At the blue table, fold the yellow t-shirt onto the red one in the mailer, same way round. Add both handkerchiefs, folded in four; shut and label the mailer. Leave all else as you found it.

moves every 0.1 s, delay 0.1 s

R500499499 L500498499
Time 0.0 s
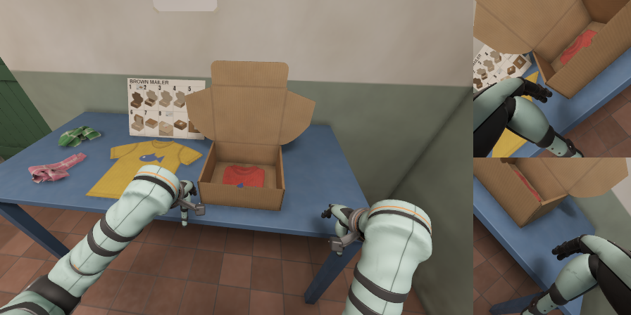C539 R560617317500600500504500600080t513490603i518589604m503590605e550630251 L469612333500600500496500400080t513510603i518411604m503410605e415611280 E502533

L500498499 E504490
E515464
E529431
E541404
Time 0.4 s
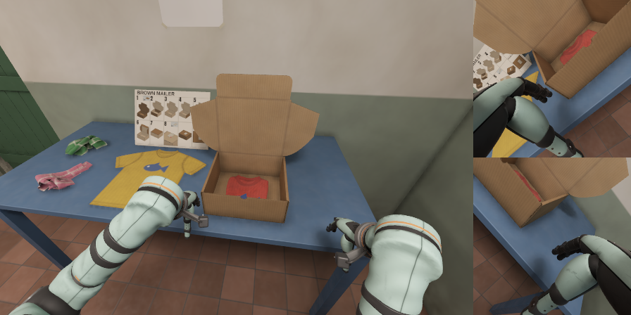C534 R563619315500600500508500600080t513490603i518589604m503590605e551632249 L472614334500600500493500400080t513510603i518411604m503410605e416613283 E504528

E546392
E542400
E531427
hold
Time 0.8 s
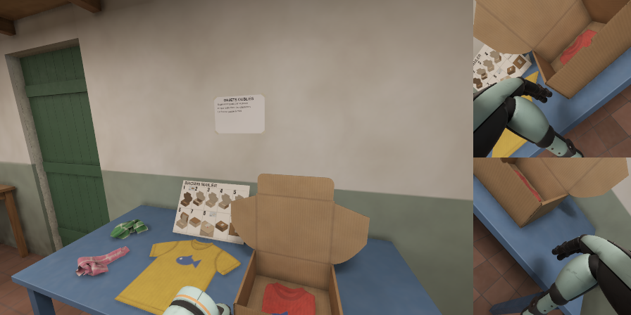C509 R577628302500600500526500597080t513490603i518589604m503590605e553641239 L491623337500600500475500403080t513510603i518411604m503410605e427622298 E515503

hold
R500498499
hold
hold
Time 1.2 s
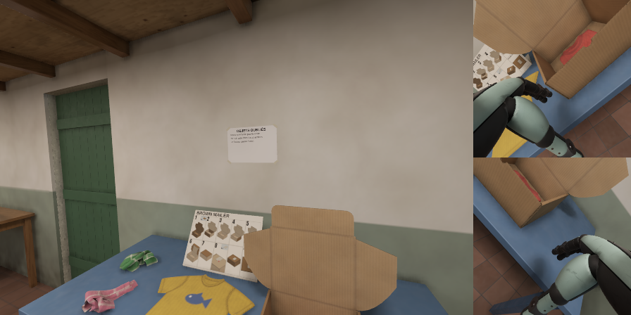C503 R580630300500600500530500595080t513490603i518589604m503590605e553642238 L495625338500600500471500404080t513510603i518411604m503410605e430624301 E517497

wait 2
E500508
E500530
E500562
E500595
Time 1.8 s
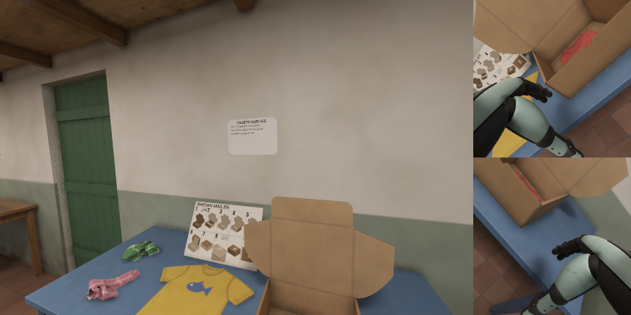C508 R580628299500600500530500595080t513490603i518589604m503590605e553641238 L496623338500600500471500404080t513510603i518411604m503410605e430622301 E517501

E500620
E500633
E500630
E500613
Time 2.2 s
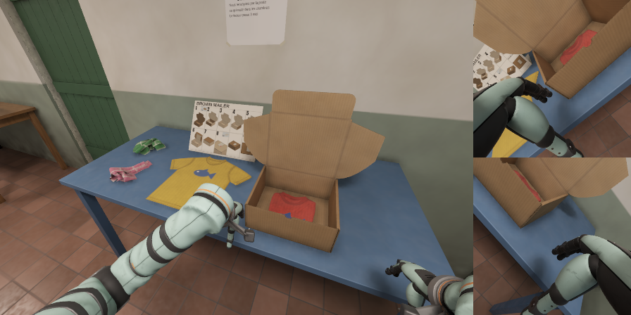C537 R580618299500600500530500595080t513490603i518589604m503590605e554631237 L496613338500600500471500404080t513510603i518411604m503410605e430612301 E517531

E500583
E500548
hold
hold
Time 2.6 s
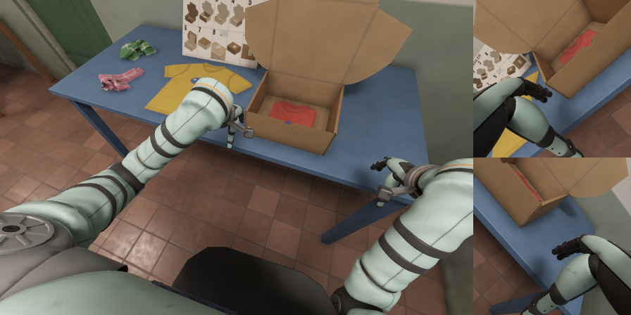C557 R581612302500600500530500595080t513490603i518589604m503590605e554625240 L496607341500600500470500404080t513510603i518411604m503410605e431606304 E517551

hold
hold
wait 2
B500501500
B502505500
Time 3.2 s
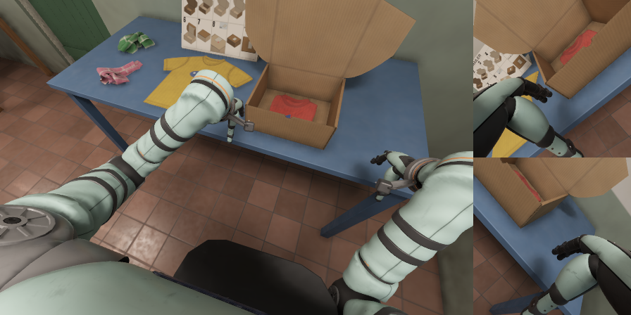C558 R581612302500600500530500595080t513490603i518589604m503590605e554624240 L496607341500600500470500404080t513510603i518411604m503410605e431606304 E517552

B506512500
B509519500
B512526500
B515533500
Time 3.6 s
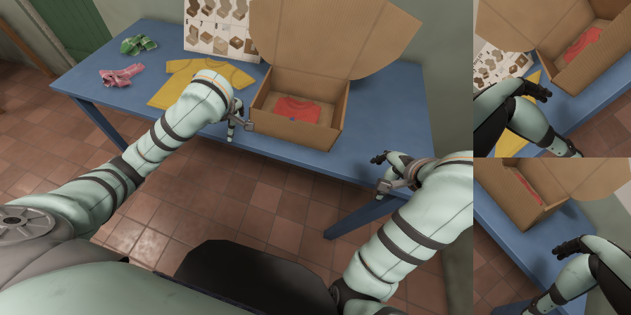C558 R580612302500600500530500595080t513490603i518589604m503590605e554625240 L496606341500600500471500404080t513510603i518411604m503410605e431606304 E517552

B518540500
B521545500
B523550499
B525554499
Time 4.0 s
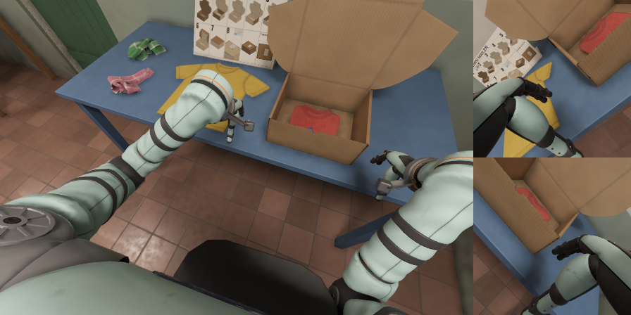C558 R581612302500600500530500595080t513490603i518589604m503590605e556624239 L496607341500600500471500404080t513510603i518411604m503410605e432606302 E517552

B527557500
B528560500
B528561500
B529562500
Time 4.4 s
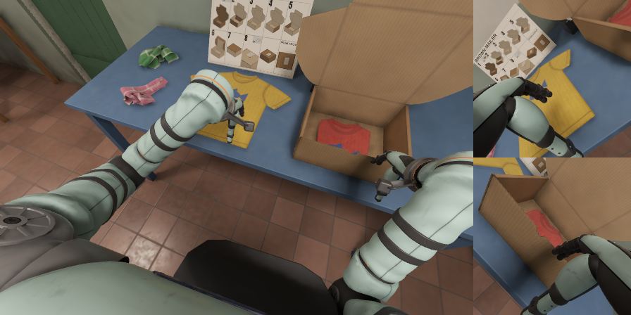C558 R581612302500600500530500595080t513490603i518589604m503590605e556624238 L496607341500600500470500404080t513510603i518411604m503410605e433606301 E517552

B529563500
B528562499
B527559499
B526557500
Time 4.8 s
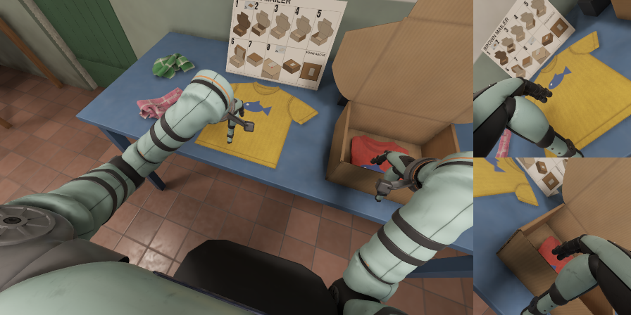C558 R581612302500600500530500595080t513490603i518589604m503590605e557624238 L497607341500600500470500404080t513510603i518411604m503410605e434606301 E517552

B525553500
B523549500
B520544500
B518538500
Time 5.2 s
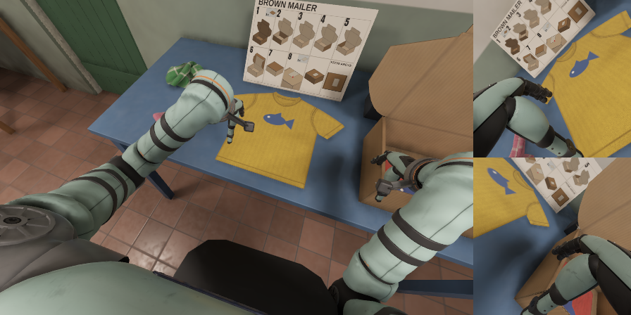C558 R581612301500600500530500595080t513490603i518589604m503590605e556624238 L497607340500600500471500404080t513510603i518411604m503410605e433606301 E517552

B515532500
B512525500
B508518499
B505511500
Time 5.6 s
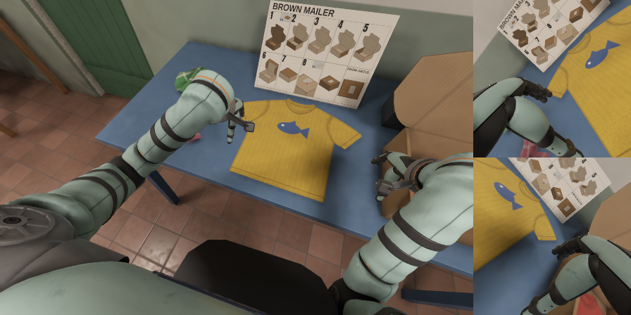C558 R581612301500600500530500595080t513490603i518589604m503590605e555624239 L497607340500600500470500404080t513510603i518411604m503410605e433606302 E517552

hold
hold
hold
E490495
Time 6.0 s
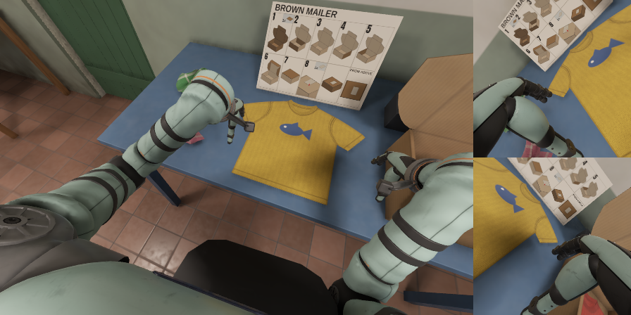C558 R581612302500600500530500595080t513490603i518589604m503590605e554625240 L497607341500600500470500404080t513510603i518411604m503410605e431606304 E517552

E467484
E443472
E434467
E446473
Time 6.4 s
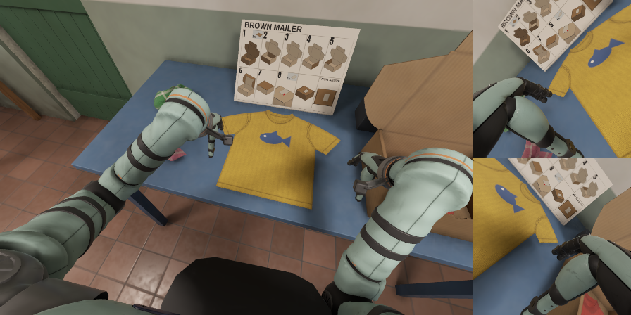C554 R569613312500600500515500599080t513490603i518589604m503590605e552626247 L480608338500600500485500401080t513510603i518411604m503410605e421607291 E508547

hold
hold
hold
hold
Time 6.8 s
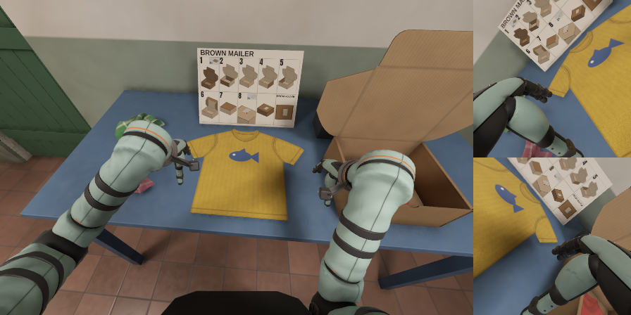C550 R557614321500600500501500600080t513490603i518589604m503590605e549627254 L465609333500600500500500400080t513510603i518411604m503410605e413608279 E500543

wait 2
R500499498 Lm500501500
R495500496500496500500t500506501i500494501m500494500e506502497 L502500501500503500500t500494501i500506501m500506500
R489501493500492500500t500511501i500489501m500488500e512503494 L503501504501507501500t500489501i500511501m500512500
R483502490500489500500t500511501i500488501m500488500e515504491 L504503507502511502500t500489501i500512501m500512500
